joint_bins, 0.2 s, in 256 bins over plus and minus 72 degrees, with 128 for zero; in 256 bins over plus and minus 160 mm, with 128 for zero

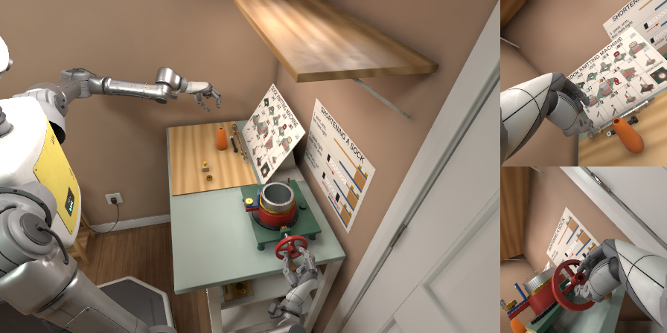R joints 23 26 -1 59 138 -56 -36, 697 -223 74, 14 99 2, 92 -14 38, 23, tips 15 29 134, 26 69 135, 7 67 134, -11 46 60. L joints 6 76 -15 111 41 -30 37, 645 500 217, 42 -5 -91, -90 13 -42, 30, tips 15 -28 134, 26 -74 136, 7 -74 135, -11 -44 71. Torso joints 738. Base. Camera 345 -651 898, 30 69 -66, 93 -37 4

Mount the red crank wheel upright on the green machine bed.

129 126 130 126 129 126 125 19 128 129 128 128 128 128 128 128 128 128 128 128 128 128 128 128 128 128 128 75 128 128 128 128 128 128 128 128 128 128 128 128 128 128 128 128
